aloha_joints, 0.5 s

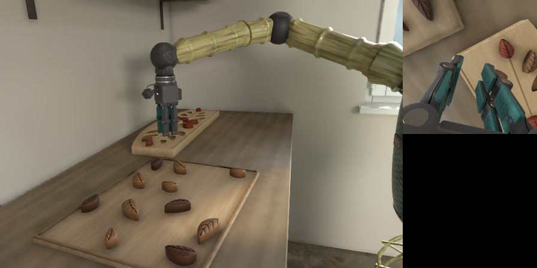R joints 113 33 64 89 109 78 6, 830 -145 92, 1 0 -100, 68 -73 1, 31. Torso joints 478. Base. Camera 465 766 362, 25 -92 -29, -97 -26 -2
[1.975, 0.581, 1.118, 1.553, 1.909, 1.360, 0.111, 0.28, 0.478, 0.000, 0.000, 0.000]

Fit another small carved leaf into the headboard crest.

[2.064, 0.577, 1.097, 1.866, 1.924, 1.286, 0.771, 0.28, 0.477, 0.000, 0.000, 0.000]
